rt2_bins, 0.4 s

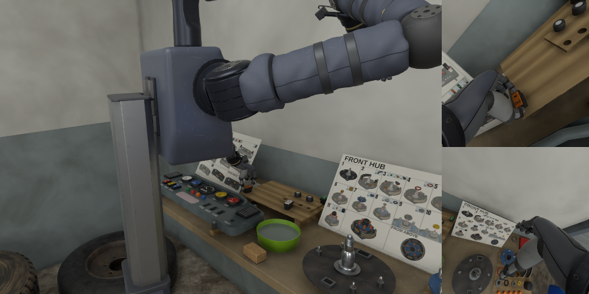R 490 -166 1439, 0 0 -100, 100 0 0, 96, tips 15 -12 123, 21 106 124, 4 106 125, -13 107 122, -28 104 102. L 435 389 928, -1 0 -100, -98 -19 1, 22, tips 15 -20 124, 15 -71 125, 6 -44 67, -9 -40 60, -21 -39 54. Base. Camera -215 -793 1492, 39 88 -27, 91 -41 -3

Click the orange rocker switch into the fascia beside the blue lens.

0 128 128 128 128 128 128 0 128 128 128 128 128 128 128 128 128 128 128 128 128 128 128 121 127 165 128 128 103 234 127 131 130 128 125 130 128 128 126 127 127 127 128 127 126 128 128 128
